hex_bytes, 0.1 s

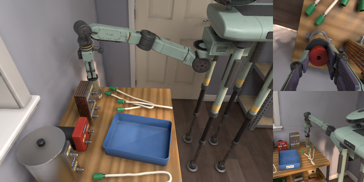R -253 595 844, 0 100 1, 23 0 -97, 35. Base. Camera 774, 0 66 76, 100 1 0

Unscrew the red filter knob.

7FE80A8008008007F99D7800800800
